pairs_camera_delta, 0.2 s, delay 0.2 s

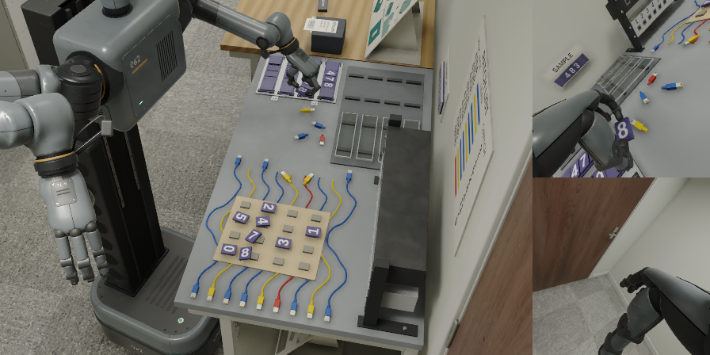R -290 110 1016, 0 68 73, 31 69 -65, 96, tips 17 -13 122, 29 106 123, 6 107 125, -18 107 121. L 118 -277 1943, 1 68 73, -89 -32 31, 19, tips 17 -22 108, 26 -70 109, 6 -45 63, -13 -42 57. Base. Camera 1296, -1 -68 -73

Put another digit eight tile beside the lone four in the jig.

R: position x=+0 y=+0 z=+0 | L: position x=-22 y=-73 z=+80 rotation rx=+0.1 ry=-12.2 rz=-12.9 grip=-15 thumb thumb_x=+1 thumb_y=-7 thumb_z=-2 index index_x=+0 index_y=+6 index_z=-2 middle middle_x=+0 middle_y=+0 middle_z=+0 ring ring_x=+0 ring_y=+1 ring_z=+1 | base forward=+0 left=+0 turn_left=+0.0
